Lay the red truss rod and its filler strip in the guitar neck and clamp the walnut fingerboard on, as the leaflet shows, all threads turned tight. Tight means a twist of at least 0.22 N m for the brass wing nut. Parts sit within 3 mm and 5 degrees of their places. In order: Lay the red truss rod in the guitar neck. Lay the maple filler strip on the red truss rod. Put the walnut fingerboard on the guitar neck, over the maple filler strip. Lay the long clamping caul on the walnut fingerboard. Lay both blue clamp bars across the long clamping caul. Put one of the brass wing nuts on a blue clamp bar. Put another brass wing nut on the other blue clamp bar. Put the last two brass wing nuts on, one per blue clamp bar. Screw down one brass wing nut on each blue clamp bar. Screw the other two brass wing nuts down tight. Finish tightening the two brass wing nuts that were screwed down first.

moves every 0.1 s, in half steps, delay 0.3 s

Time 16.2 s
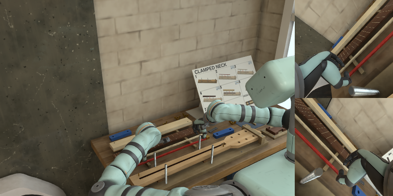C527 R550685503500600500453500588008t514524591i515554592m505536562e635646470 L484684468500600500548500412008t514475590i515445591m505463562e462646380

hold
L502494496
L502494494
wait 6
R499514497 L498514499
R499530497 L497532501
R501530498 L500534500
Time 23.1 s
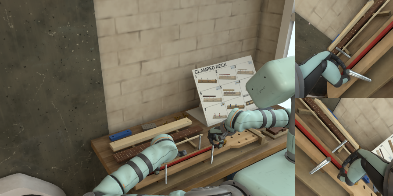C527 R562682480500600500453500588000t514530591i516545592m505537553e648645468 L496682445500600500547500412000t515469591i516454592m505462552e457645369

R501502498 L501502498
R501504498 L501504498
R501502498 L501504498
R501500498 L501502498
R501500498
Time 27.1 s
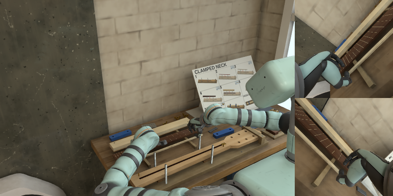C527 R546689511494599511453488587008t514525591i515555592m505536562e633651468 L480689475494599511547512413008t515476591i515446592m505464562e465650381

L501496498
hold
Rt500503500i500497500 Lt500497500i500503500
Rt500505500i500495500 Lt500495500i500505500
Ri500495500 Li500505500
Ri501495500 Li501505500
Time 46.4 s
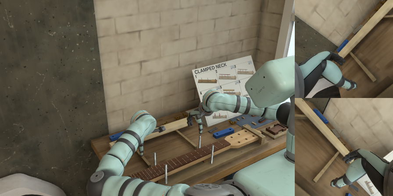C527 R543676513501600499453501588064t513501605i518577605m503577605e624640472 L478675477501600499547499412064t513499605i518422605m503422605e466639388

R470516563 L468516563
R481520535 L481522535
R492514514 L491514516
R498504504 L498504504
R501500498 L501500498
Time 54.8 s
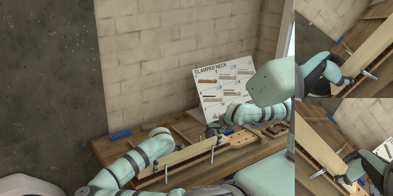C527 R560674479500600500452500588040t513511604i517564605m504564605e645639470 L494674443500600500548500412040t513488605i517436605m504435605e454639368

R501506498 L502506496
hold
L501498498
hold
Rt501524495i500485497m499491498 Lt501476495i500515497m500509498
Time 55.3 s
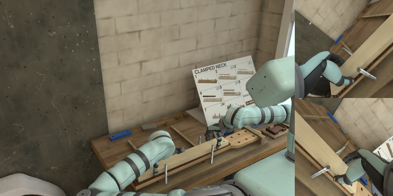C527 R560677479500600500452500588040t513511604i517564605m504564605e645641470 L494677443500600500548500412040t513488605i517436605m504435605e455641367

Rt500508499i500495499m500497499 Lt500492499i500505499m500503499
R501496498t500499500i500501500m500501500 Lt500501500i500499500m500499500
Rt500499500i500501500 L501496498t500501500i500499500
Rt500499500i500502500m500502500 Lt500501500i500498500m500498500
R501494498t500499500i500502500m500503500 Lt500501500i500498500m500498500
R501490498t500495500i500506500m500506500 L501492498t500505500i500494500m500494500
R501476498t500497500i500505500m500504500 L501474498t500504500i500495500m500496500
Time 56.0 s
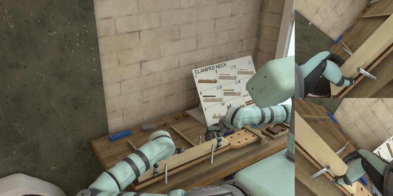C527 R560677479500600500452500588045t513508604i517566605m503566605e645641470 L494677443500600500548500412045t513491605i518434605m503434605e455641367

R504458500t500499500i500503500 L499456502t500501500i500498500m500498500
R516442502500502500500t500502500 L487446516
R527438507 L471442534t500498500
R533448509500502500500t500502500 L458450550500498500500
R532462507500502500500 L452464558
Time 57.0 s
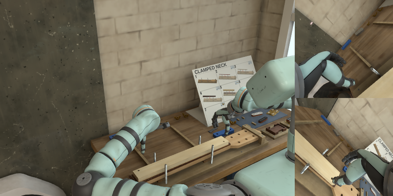C527 R567661481500600500454500589050t513508604i517571605m503570605e652628470 L481660458500600500548500412051t513493605i518429605m503429605e455632374

hold
B501500500
B507495500
B519488501
B532480501
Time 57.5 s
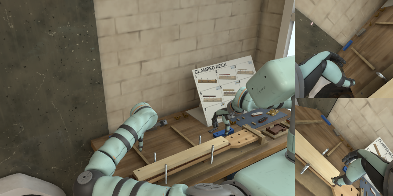C527 R567660481500600500454500589050t513508604i517571605m503570605e652629470 L481660459500600500548500412051t513493605i518429605m503429605e456632375

B541474501
B545471501
B543472501
B538476501
B528482500
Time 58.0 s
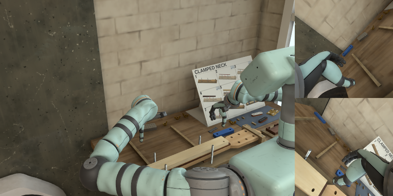C527 R568661503500600500453500588050t513508604i517571605m503570605e653629492 L482660481500600500549500413051t513493605i518430605m503429605e457632396

L498492484 B515490500
hold
hold
hold
hold
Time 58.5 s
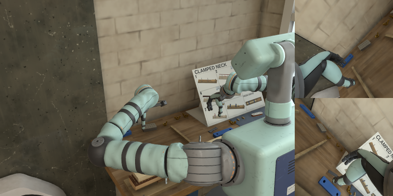C527 R570661519500600500453500588050t513508604i517571605m503570605e654628507 L483660496500600500549500413051t513493605i518430605m503429605e458631410

hold
hold
hold
hold
hold
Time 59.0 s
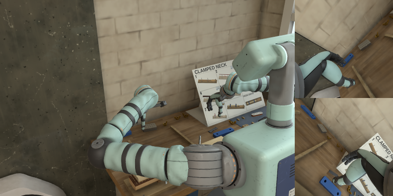C527 R570661518500600500453500588050t513508604i517571605m503570605e654629507 L483660495500600500549500413051t513493605i518430605m503429605e458632410

hold
R511514505 L488510514
R521534511500502500500 L473524534
R532552516 L461534551500498500500
R541564517500504500500 L452544563
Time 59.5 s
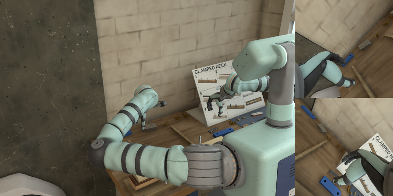C527 R570661517500600500453500588050t513508604i517571605m503570605e654628507 L483660495500600500549500413051t513493605i518430605m503429605e458632410

R547568511 L445550570
R550566505500502500500 L441554573502498501500
R534554501 L442552571
R518540499500502500500 L447548565
R506522496 L462544545503498503500
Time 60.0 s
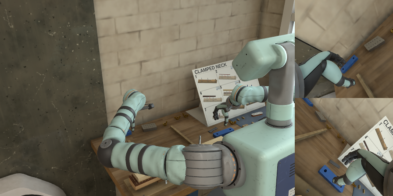C527 R582680522500600500456500590050t513508604i517571605m503570605e667637499 L468674514501600499550499413050t513493605i518430605m503429605e466639421

R502506496 L480536522
L491520507
L497506501
R499496497
L501498498500500500500
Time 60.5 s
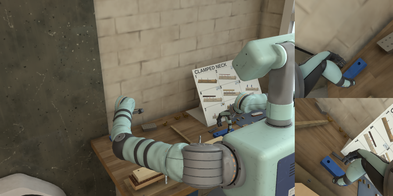C527 R584686522500600500456500590050t513508604i517571605m503570605e669640497 L459686525500600500551500414050t513493605i518430605m503429605e474641430

hold
R501498498
hold
hold
hold
hold
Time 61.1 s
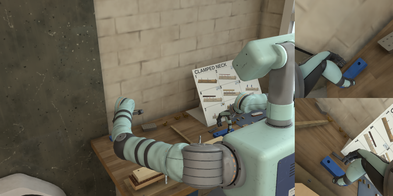C527 R584686522500600500456500590050t513508604i517571605m503570605e669640497 L459686525500600500551500414050t513493605i518430605m503429605e475641431

R500512500t500505500i500495500m500495500 L501512498t500496500i500505500m500505500
R499526502 L502526501
R500526500t500505500i500495500m500495500 L500528500t500496500i500505500m500505500
R501520498t500504500i500495500m500495500 L501520498t500496500i500505500m500505500
R499510497t500504500i500495500m500495500 L502508496t500496500i500505500m500506500
Rt500504500i500495500m500495500 Lt500496500i500505500m500506500
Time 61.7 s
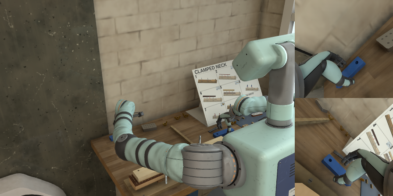C527 R584691522500600500456500590042t513512604i517566605m503566605e669643497 L459691526500600500551500414043t513489605i518434605m503434606e477643431

Rt500504500i500495500m500495500 Lt500496500i500506500m500506500
Rt500504500i500495500m500495500 Lt500495500i500506500m500506500
Rt500504500i500495500m500495500 Lt500495500i500506500m500506500
Rt500504500i500495500m500495500 Lt500495500i500506500m500506500
Rt499500500i500495500m500499500 Lt500498499i500501499m500501499
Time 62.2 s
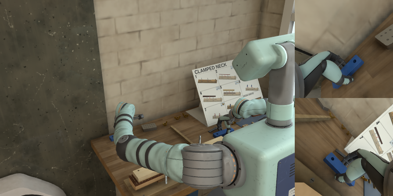C527 R584692522500600500456500590030t513517605i517559605m503559605e669644496 L459692526500600500551500414030t513484605i518441606m503442606e477644431

Rt500505499i500498499m500499499 Lt500493499i500504499m500502499
Rt501511497i500496498m500498498 Lt500487497i500506498m500503498
Rt501516496i500493497m500496498 Lt501484496i500509497m500505498
Rt501514497
Ri500491498m500495499 Li499510497m500506498
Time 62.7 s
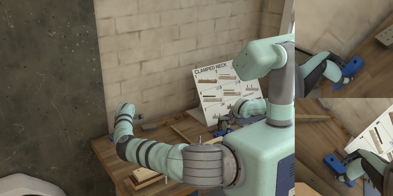C527 R584692522500600500456500590025t513519604i518556605m503556605e669644496 L459692526500600500551500414024t513482605i518445605m503445606e477644431

R500492496502498501500 L502494496
R493476495502494501500 L505478487500504500500
R486460492500486500500 L513458475500510500500
R467454486500466500500 L527450451501524498500
R446454478500448500500 L540450424501538498500e440494425
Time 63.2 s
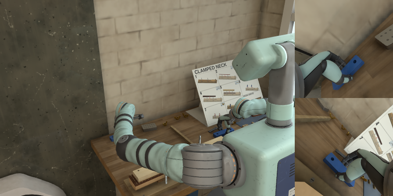C527 R583691522500600500454500589023t513520604i518556605m503556605e669643497 L459691525500600500550500413023t513481604i517445605m503445605e475644430

R440452468500438500500 L548448410500544500500
R443448459499436502500 L553448405498548499500
R449448446499434502500 L554448406499552497500
R456448434500434500500 L554448406499554497500
R461448423500434500500 L555450404496556498500
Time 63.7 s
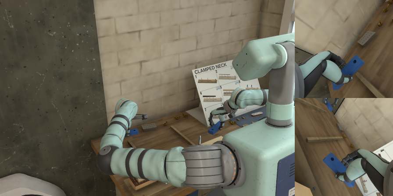C527 R570678515500600500418500558023t513520604i518556605m503556605e664638501 L470677506499600501518501402023t513481604i517445605m503445605e461641410

R464450414497434501500 L558452403496558498500
R467456406497434501500 L558458403499562497500
R466464404500434500500e440504519 L556462402499564497500
R466472404498436499500e430510517 L557470400497564497500
R470480410498442499500e427510513 L559480399496564498500
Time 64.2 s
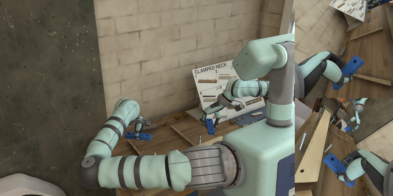C527 R559665494500600500400500498023t513520604i518556605m503556605e654633506 L486665480499600501464501407023t513481604i517445605m503445605e453634390

R480498433498458499500 L559488401498564499500
R490512461497476501500 L554494407499558497500
R497510481499488502500 L538506434499542497500
R501504492 L524516462498524499500
L514514482496512498500
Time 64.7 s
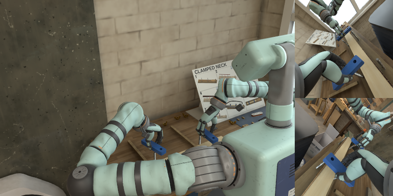C527 R552663474500600500411500454023t513520604i518556605m503556605e638636509 L501661453500600501418500442023t513481604i517445605m503445605e451630376

L505506493498506499500
R502498501
hold
L503498497
hold
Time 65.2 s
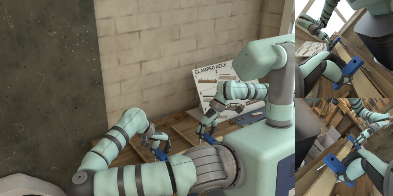C527 R551664473500600500412500453023t513520604i518556605m503556605e638637509 L504664448500600500412500453023t513481604i517445605m503445605e452631374

hold
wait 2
L502496501
hold
Lt500485497
hold
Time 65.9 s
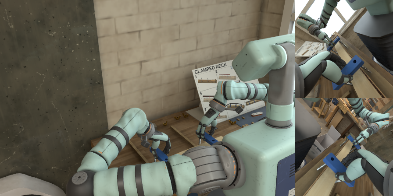C527 R551664473500600500412500453023t513520604i518556605m503556605e638637509 L504664448500600500412500453023t513481604i517445605m503445605e452631374

hold
hold
hold
hold
R501498498502500501500 L502498494499502502500
R501498498504500500500
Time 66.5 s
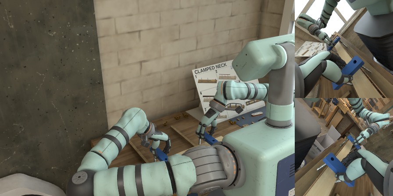C527 R551664473500600500412500453023t513520604i518556605m503556605e638637509 L504664448500600500412500453023t513481605i517446605m503445605e452631374

L502496496501502503500
hold
R503500499 L503500499
R503502499 L503502499
R501504498 L503504497
R501506498 L503506497
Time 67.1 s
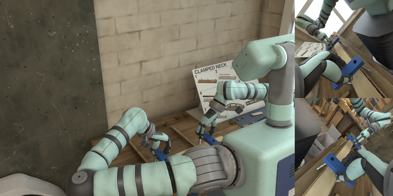C527 R551664473500600502412501453023t513520604i518556605m503556605e638637509 L504664447498600500411499454023t513481605i517446605m503445605e452631374

R503508499 L503508499
R503510499 L501510498
R503514499 L501514498
R503518499t502513497i499492498 L503518499
R503520499 L503518499
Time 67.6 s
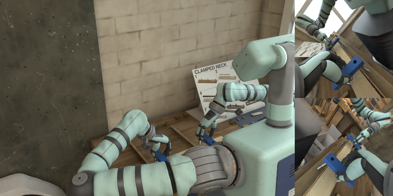C527 R551666473500600502412501453023t513520604i518556605m503556605e638639508 L504667447499600500411499454023t513481605i517446605m503445605e452633374

R501518498 L503516499
R501512498 L503512499
R503506499 L501508498e504516502
hold
hold
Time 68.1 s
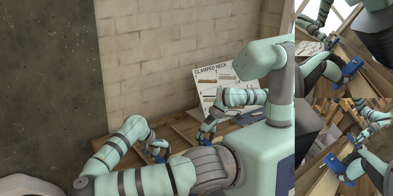C527 R551672473500600502412501453023t513520604i517556605m503556605e638643507 L504672447499600500411499454023t513481605i517446605m503445605e452636373

Rt501513497i500491497m501494498
hold
R503498499t501510498i500493498m500495499 Lt501489497i500507498
Rt500504499i500498499m500498499 L503496499t500496499i500503499m500502499
R503496499t500501500i500501500m499500500 Lt500499500i500500499m500499500
